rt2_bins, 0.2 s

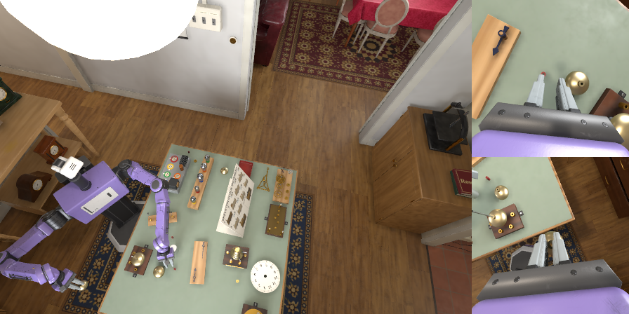R 479 -324 256, 42 15 -89, 34 -94 0, 15. L 692 71 88, 40 -24 -88, -52 -86 0, 26. Base. Camera 1100 188 1795, -34 37 -86, 70 71 3

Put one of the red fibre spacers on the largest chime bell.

0 128 128 128 128 128 128 254 136 129 116 129 127 127 184 128 128 128
